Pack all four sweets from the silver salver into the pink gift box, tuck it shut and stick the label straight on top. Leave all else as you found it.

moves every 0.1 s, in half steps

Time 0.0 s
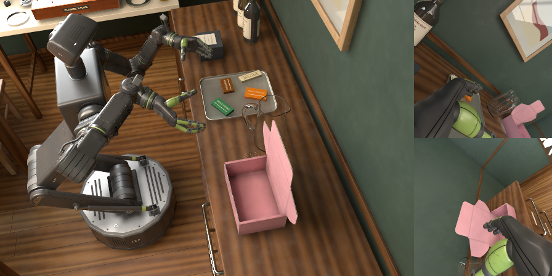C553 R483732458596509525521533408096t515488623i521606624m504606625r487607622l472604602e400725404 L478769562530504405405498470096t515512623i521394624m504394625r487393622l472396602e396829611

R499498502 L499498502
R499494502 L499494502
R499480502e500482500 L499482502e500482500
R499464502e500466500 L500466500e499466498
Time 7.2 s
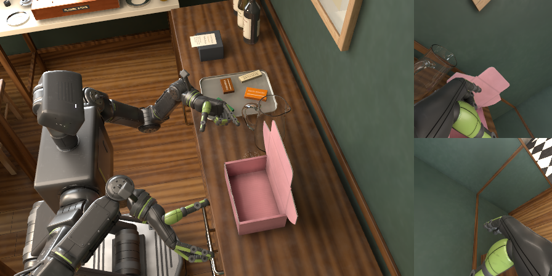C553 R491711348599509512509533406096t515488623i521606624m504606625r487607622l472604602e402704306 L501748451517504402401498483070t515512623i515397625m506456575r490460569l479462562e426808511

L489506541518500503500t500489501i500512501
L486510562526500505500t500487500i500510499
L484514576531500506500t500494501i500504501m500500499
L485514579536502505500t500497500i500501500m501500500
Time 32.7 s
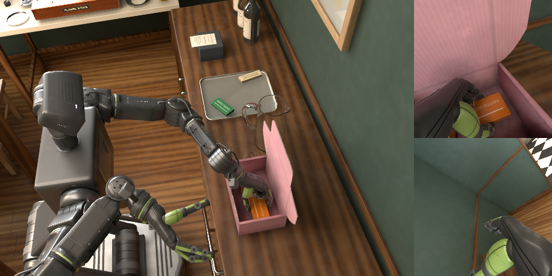C553 R491711348599509512509533406096t515488623i521606624m504606625r487607622l472604602e402703306 L530803407507591459401500483032t515485624i515421625m506455563r490457556l478458551e461771488

L498514501t500497500i500503500
Lt500501500i500499500
Lt500503500i500497500
Lt500505500i500495500
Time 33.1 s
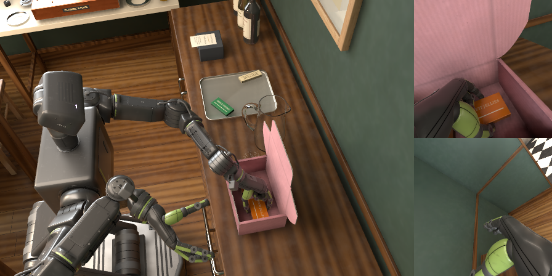C553 R491711348599509512509533406096t515488623i521606624m504606625r487607622l472604602e402703306 L530806407507591459401500483035t515487624i515419625m506455563r490457556l478458551e461772488

Lt500508500i500493500m500501505r500500503l500502503
Lt500505500i500496500m500502507r500501504l500501503
Lm500502508r500503505l501502506
Lm500500506r500502506l501501503
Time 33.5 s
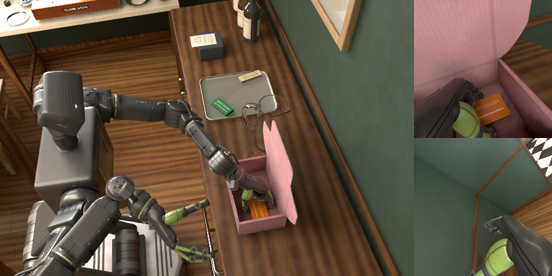C553 R491711348599509512509533406096t515488623i521606624m504606625r487607622l472604602e402703306 L530806407507591459401500483043t515493624i515413625m506457570r490459560l478460554e461772488

Lm500499504
Lr500499503l500500502
Lr500500502
Lm500500501r500500502
Ll500500502
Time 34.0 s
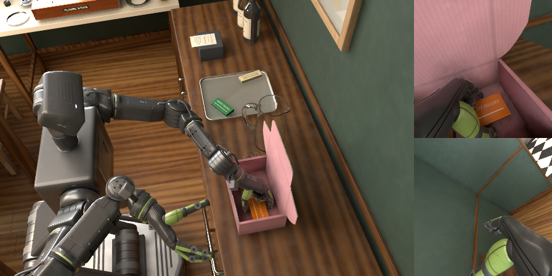C553 R491711348599509512509533406096t515488623i521606624m504606625r487607622l472604602e402703306 L530806407507591459402500483044t515493624i515413625m506456574r490460566l478460559e461772488

hold
hold
Ll501501501
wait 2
L497476503
L497452503
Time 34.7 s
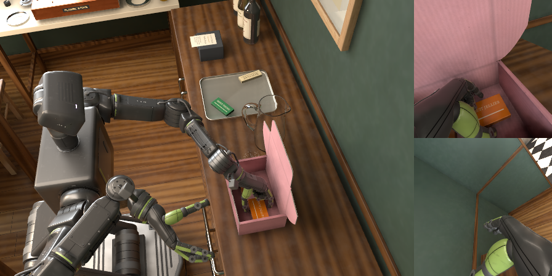C553 R491711348599509512509533406096t515488623i521606624m504606625r487607622l472604602e402703306 L530803407508591458402500483044t515493624i515413625m506456574r490460566l479461560e461771488

L498426501e510460501
L496412501e513450497
L492404506e512446501
L487410517500498500500
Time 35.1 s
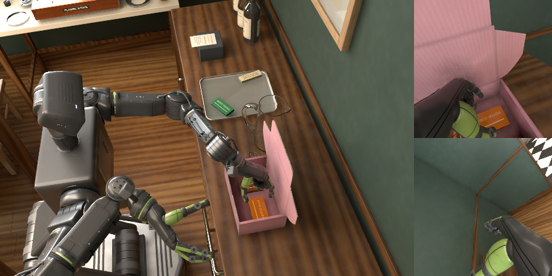C553 R491711348599509512509533406096t515488623i521606624m504606625r487607622l472604602e402704306 L529785408508591459402500482044t515493624i515413625m506456574r490460566l479461560e463762489

L471434546500492500500
L454462573500488500500
L446482589500486500500
L443492592500484500500
